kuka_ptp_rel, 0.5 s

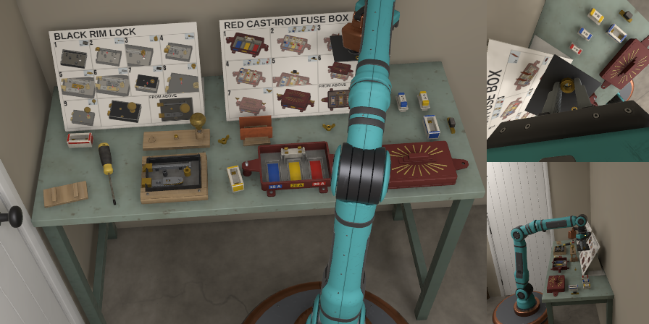R joints -7 0 83 1 95 -149, 654 77 266, 2 1 -100, -40 -91 -2, 25. Camera -770 -70 1521, 58 22 -78, 31 -95 -4

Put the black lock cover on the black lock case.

PTP_REL {A1 -11.83, A2 -6.23, A3 6.16, A4 0.17, A5 -0.64, A6 12.03}
GRIP(0.5)
